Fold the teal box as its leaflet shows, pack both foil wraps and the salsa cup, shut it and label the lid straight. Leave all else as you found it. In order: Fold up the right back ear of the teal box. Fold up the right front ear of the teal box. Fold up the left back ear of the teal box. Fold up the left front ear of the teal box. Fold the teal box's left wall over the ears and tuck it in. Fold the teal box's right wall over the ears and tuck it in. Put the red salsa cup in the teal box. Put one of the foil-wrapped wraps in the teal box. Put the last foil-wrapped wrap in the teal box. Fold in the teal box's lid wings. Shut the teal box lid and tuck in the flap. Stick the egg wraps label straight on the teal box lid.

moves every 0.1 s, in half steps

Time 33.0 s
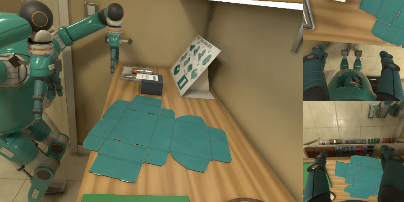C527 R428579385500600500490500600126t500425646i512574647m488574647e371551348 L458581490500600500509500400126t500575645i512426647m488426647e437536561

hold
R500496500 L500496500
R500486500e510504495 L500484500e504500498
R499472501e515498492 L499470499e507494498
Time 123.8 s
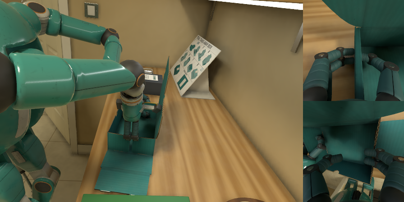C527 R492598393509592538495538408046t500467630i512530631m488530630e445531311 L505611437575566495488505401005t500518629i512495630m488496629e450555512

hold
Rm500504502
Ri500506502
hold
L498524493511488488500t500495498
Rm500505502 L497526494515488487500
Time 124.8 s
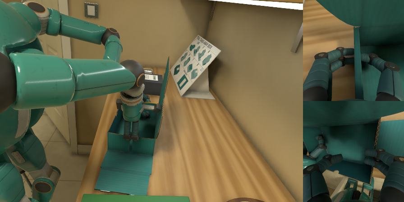C527 R492598393508592538495538408046t500467630i512531630m488530631e445531311 L505611438575567498487511401007t500520630i512495630m488497629e451554511

Lt500502500i500496500m500495501
Lt500503500i500495500m500494500
Ri500505503m500505502 Lt500505501i500490501m500488501
Li500491501
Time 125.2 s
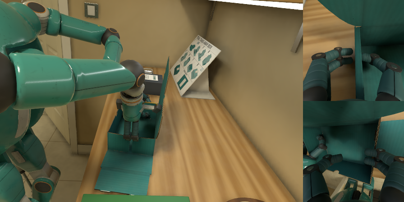C527 R492598393508592538495538408046t500467630i512531630m488531631e445531311 L505611438574567499488512401017t500524630i512490630m488490629e451554511

Lt500502501
Li500496500
Lt500499500m500498500
Lt500498499
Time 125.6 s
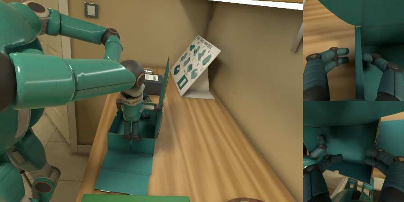C527 R492598393508592538495538408047t500467630i512531631m488531631e445531311 L505611438574567499488512401027t500526631i512482630m488482630e451554511

Lt500497498
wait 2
Lt500497499
hold
Lt500497499
Lt500497499
Rm500503503 Li500504500m500504500
R497520497504500498500 L498528493508490491500t500498500i500505500m500505500
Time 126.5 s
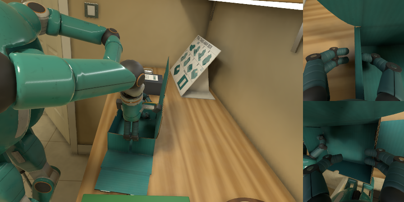C527 R492598393509592538495538408047t500467630i512531631m488531631e445531311 L505611438574567499488511401024t500524630i512483630m488483630e451554511

R499518499504500493500 L497522492507490495500
R500518497504500493500m500504502 L500516492507488498500i500505500m500505500
R500516497504500493500i500504502 L500510492506488500500i500505500m500505500
R501516496504500490500m500505502 L501506490506490500500i500505500m500505500
